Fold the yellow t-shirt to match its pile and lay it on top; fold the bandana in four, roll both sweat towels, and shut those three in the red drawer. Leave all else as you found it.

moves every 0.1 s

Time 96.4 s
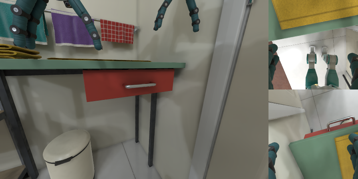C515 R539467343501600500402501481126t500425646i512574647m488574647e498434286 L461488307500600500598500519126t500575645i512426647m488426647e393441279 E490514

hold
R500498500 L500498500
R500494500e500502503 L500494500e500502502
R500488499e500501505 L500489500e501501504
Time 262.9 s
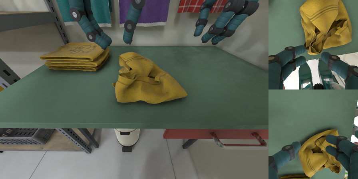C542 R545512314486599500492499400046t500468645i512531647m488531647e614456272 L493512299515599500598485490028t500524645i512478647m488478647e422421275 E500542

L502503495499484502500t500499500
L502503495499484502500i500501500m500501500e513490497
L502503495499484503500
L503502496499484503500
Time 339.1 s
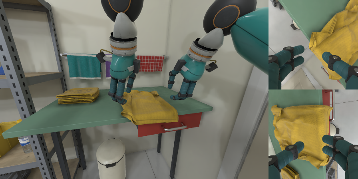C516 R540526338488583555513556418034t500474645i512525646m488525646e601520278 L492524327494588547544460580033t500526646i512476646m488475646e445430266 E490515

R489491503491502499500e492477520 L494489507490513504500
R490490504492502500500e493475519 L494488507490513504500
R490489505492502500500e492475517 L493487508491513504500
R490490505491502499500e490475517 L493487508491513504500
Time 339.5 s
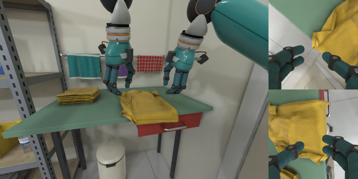C516 R535522339490589544511544411034t500474645i512525646m488525646e597509286 L490519329497594534561474575033t500526646i512476646m488475646e439433267 E490515

R488489505492502499500e490474516 L494486509491513504500
R488491505492502500500e489475514 L494487509490513504500
R488489505492503500500e488475513 L494487509491513503500
R488489506492503500500e487474512 L494487510491513503500
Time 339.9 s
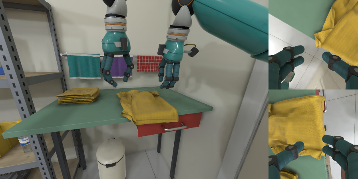C516 R530517341493594532508533406034t500474645i512525646m488525646e592498293 L487513333498598521576488564033t500526646i512476646m488475646e438437269 E490515

R489491506492502499500e487477511 L494488509491512504500
R493494504495501500500e492486506 L496491506495507502500
hold
L500499500
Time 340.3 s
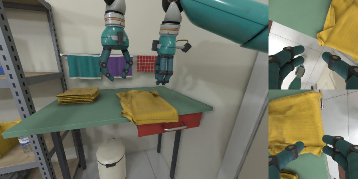C516 R527515343494597525506525403034t500474645i512525646m488525646e589491295 L485510335497599513583495556033t500526646i512476646m488475646e440440271 E490515

hold
B501500500
B507500500
B517500500
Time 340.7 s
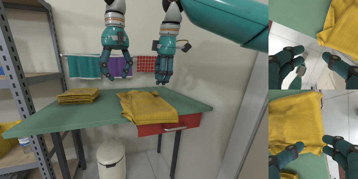C515 R527514343493596526506526404034t500474645i512525646m488525646e589492296 L485509335497599514583495556033t500526646i512476646m488475646e440440271 E490515

B529499500
B541499500
B551499499
B558499499
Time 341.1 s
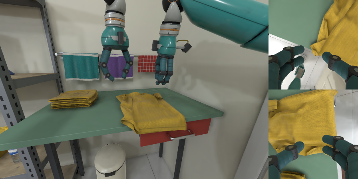C515 R527515343493596526506526404034t500474645i512525646m488525646e589492296 L485510335497599514583495556033t500526646i512476646m488475646e440440271 E490515

B562499499
B563498500
B563498500
B560499499
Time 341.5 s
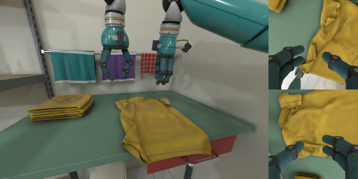C516 R527515343493597525506526404034t500474645i512525646m488525646e589491295 L485510335497599514583495556033t500526646i512476646m488475646e440440271 E490515

B555499499
B548499500
B538499500
B527499499
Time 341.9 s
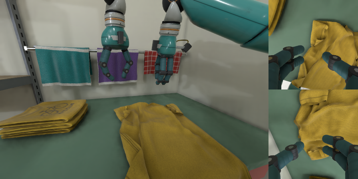C516 R527515343494597525506525403034t500474645i512525646m488525646e589491295 L485510335497599513583495556033t500526646i512476646m488475646e441440270 E490515

B514500500
hold
hold
hold
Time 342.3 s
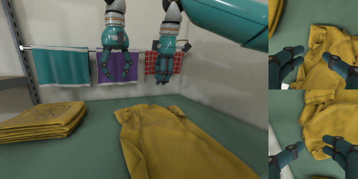C515 R527515343493597525506526404034t500474645i512525646m488525646e589491296 L485509335497599514583495556033t500526646i512476646m488475646e441440271 E490515

hold
hold
hold
hold
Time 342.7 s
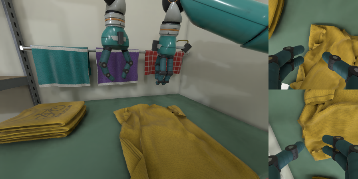C516 R527515343493597525506526404034t500474645i512525646m488525646e589491295 L485510335497599514583495556033t500526646i512476646m488475646e440440271 E490515

hold
hold
hold
E498507
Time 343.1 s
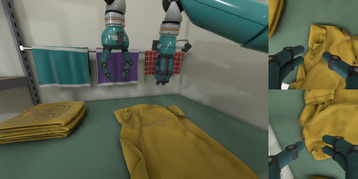C516 R527515343493597525506526404034t500474645i512525646m488525646e589491295 L485510335497599514583495556033t500526646i512476646m488475646e440440271 E490515

E494530
E489561
E484586
E483592
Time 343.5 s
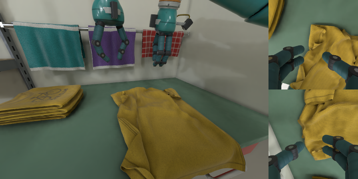C527 R523510344492597525510526404034t500474645i512525646m488525646e586487299 L481505335496599514581495559033t500526646i512476646m488475646e439435269 E488527

E486576
hold
hold
hold
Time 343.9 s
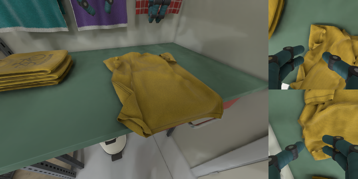C542 R517505346491597525514526404034t500474645i512525646m488525646e583481304 L476499335496599513578495563033t500526646i512476646m488475646e437430267 E485542

hold
hold
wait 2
B501499497
B505497486
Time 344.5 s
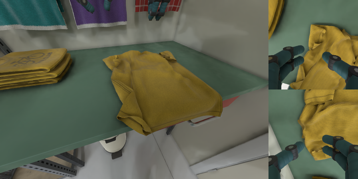C543 R517504346491597525514526404034t500474645i512525646m488525646e583481304 L476499335496599513578495563033t500526646i512476646m488475646e437430267 E485542

B509495473
B511494467
B509495476
hold
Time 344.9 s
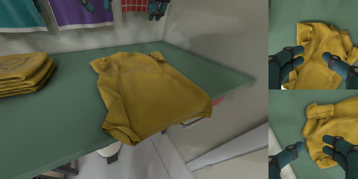C543 R517505346491597524514526404034t500474645i512525646m488525646e582481304 L476500335496599513578495563033t500526646i512476646m488475646e437430267 E485542

hold
hold
hold
hold
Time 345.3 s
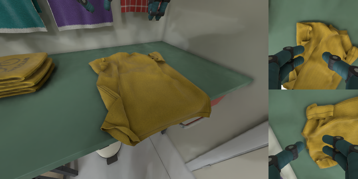C542 R517504346491596525514526404034t500474645i512525646m488525646e583481304 L476499335496599514578495563033t500526646i512476646m488475646e437430267 E485542

hold
hold
hold
R498505500499499499500t500501500 L499507501500493499500t500498499
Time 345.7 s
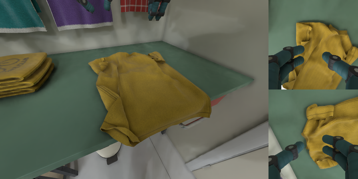C543 R517504346491597525514526404034t500474645i512525646m488525646e583481304 L476499335496599513578495563033t500526646i512476646m488475646e437430267 E485542

R496510500498497499500t500506498i500496499m500496499e498498501 L499514502500486498500t500495498i500503499m500503499
R494513500497497499500t500502500i500499500m500499500e499496501 L499517502501483498500t500498500i500501500m500501500
R495510500497497499500t500506498i500495499m500495499e499495501 L499515501501483499500t500496499i500503499m500503499
R496510500497497499500t500500501i500500501m500500501e498497501 L500515501501483498500t500493498i500506499m500506499
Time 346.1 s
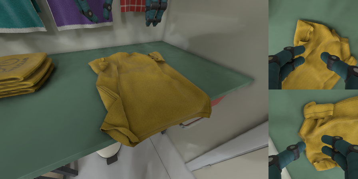C543 R515509346492598521518522404027t500478644i512522646m488523646e582480304 L476506336495599513561492579028t500522645i512477646m488477646e438432268 E485542

R497511500497497498500t500504499i500496499m500496499e498497501 L499516502501483498500t500500501i500500501m500500501
R496512500497497498500t500497502i500501501m500501501e497497501 L499515502500484498500t500504502m500499501
R496511500497497499500t500497501e497497501 L499514502500484498500
R497510501497497499500 L500514502501483498500i500499500
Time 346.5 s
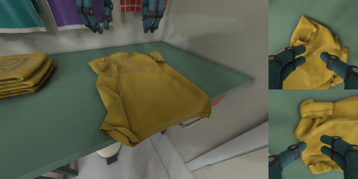C543 R514514346494599516523517404027t500478645i512522646m488522646e581479305 L475512337495599513539490592027t500523646i512478647m488478646e439435269 E485542

R498510501498497499500 L500513502501483498500t500501500
R498510501498497499500 L499513502501484498500
R498510501497497498500 L499512502501484498500
R499510501497497498500 L500512502500483498500
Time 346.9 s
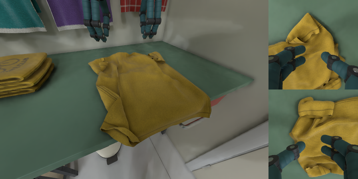C543 R513519346495599512528512405029t500476645i512522647m488522647e578480305 L475518338495599513514488598029t500523646i512478647m488478646e440437271 E485542

R499510501497497499500 L500512502500483498500
R500512502497498499500 L501514502500485498500
R501514503497500499500 L501516504500486498500
R503517504497502499500 L503519505499486498500
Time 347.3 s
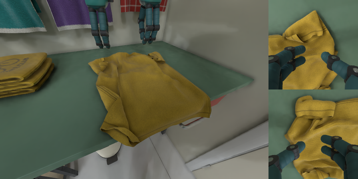C543 R513524347497600507531507405029t500476645i512522647m488522647e576482305 L475524339495599512490488599029t500523646i512478647m488478646e442441272 E485542

R505519506497503499500 L505520506499486498500
R506520507497503499500 L507520506499486498500
R507520507497503498500 L507519506499486498500
R505519505498503499500 L505518504499488498500
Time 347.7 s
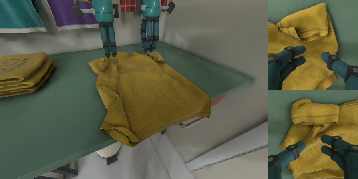C543 R515532350499600502526502404029t500476645i512522647m488522647e575484305 L478533341496600509469490595029t500523646i512478647m488478646e447450274 E485542

R502519503498503499500 L503518503499490499500
R501521502 L501519502500494499500
R500520502 L500518501
R500512501 L500511500500500500500
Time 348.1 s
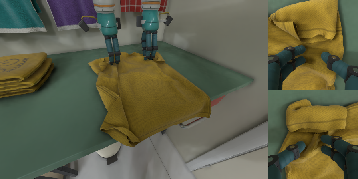C543 R516541351500600500524500403029t500476645i512522647m488522647e573488304 L479541342497600508460491591029t500523646i512478647m488478646e450456275 E485542

R500504500
hold
hold
hold
hold
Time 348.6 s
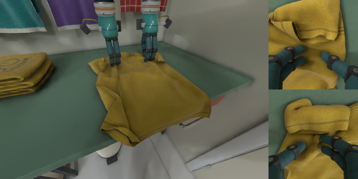C543 R516542351500600500524500403029t500476645i512522647m488522647e573489304 L479542342497600508460492591029t500523646i512478647m488478646e450457275 E485542

R506500503500502500500 L493500499
R511499507501503499500 L485500497
R514499509501504498500 L482500496
R514500509501504498500 L483500496
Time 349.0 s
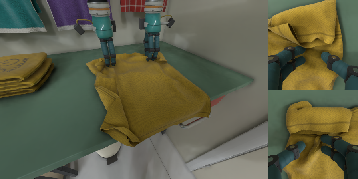C543 R520542353502600501520501402029t500476645i512522647m488522647e575488304 L474542341497600508460491591029t500523646i512478647m488478646e445455275 E485542

R514500509501504498500 L483500496
R514500509501504498500 L483499496499500500500
R513500509502503498500 L482499496
R513500509502503498500 L482500496
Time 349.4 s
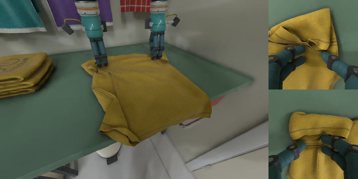C543 R526542357505600503515502401029t500476645i512522647m488523647e576487304 L466541339497600507460492591029t500523646i512477647m488478646e439453274 E485542

R514500509501504498500 L483500496
R514499510501504499500 L483500496
R514500509501504499500 L482500496499500499500
R514500509501504498500 L482500496e489495497
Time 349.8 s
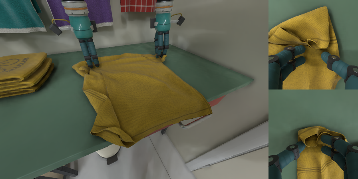C543 R532542361507600504509503400029t500476645i512522647m488523647e578486304 L458541337497600506460493591029t500523646i512477647m488478646e433451272 E485542

R513500509501503498500 L482500496e490494497
R513500509502503498500 L483499496e488496496
R514500508502504498500 L482500496
R514500509501504498500 L483500496
